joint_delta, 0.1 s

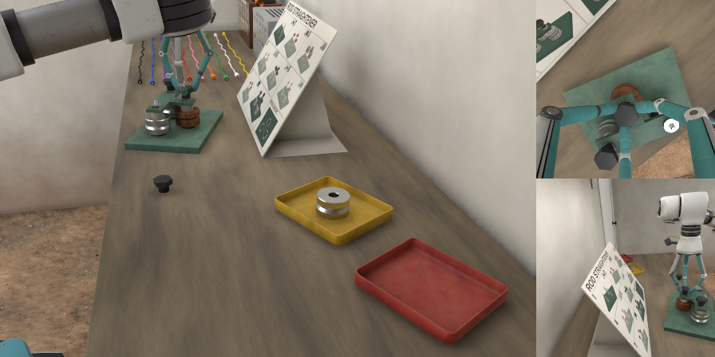R joints 108 17 -90 73 -81 96 64, 601 24 110, 0 0 -100, -99 14 0, 25, tips 0 -18 198, 17 10 199, -17 9 199. Torso joints 254. Base. Camera 72 -1002 465, 53 71 -46, 80 -60 0

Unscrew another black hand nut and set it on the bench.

R497501505501496503138485t500517494i478486491m524488490 B500500500
